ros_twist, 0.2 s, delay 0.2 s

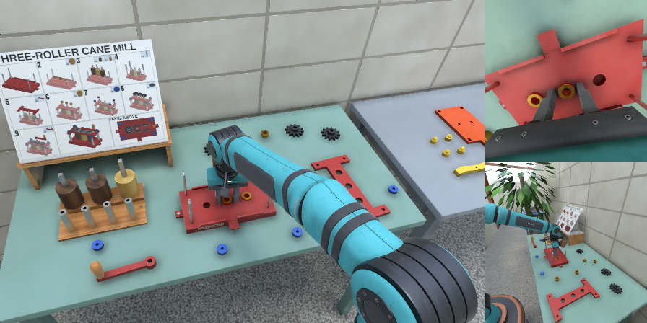R 634 -118 36, 0 0 -100, 50 87 0, 40. Camera 127 289 869, 51 -47 -72, -65 -76 4

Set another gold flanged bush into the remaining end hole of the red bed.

twist: {linear: {x: 0.019, y: -0.042, z: 0.109}, angular: {x: 0.00, y: 0.00, z: 0.00}}
gripper: {position: 0.040}
